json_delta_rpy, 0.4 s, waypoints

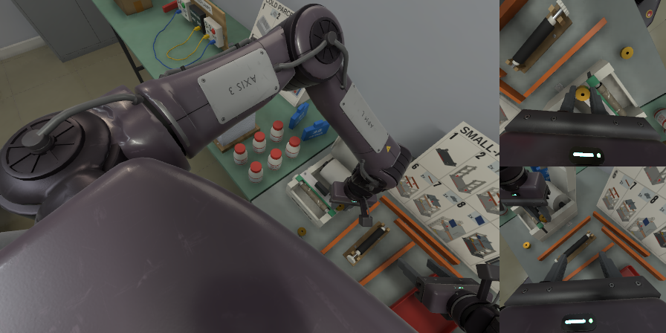R 417 -219 174, 49 42 -76, 64 -77 -1, 61. L 466 -9 93, 0 0 -100, -55 84 0, 25. Base. Camera 105 41 767, 36 33 -87, 67 -75 0

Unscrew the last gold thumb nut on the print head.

{"right": {"position": {"x": -0.1, "y": 0.1, "z": 0.1}}, "left": {"position": {"x": -0.2, "y": 0.2, "z": 0.4}, "rotation": {"roll": 0.1, "pitch": 0.0, "yaw": 31.1}, "grip": 0.00}, "base": {"forward": -0.1, "left": -0.1, "turn_left": 0.0}}
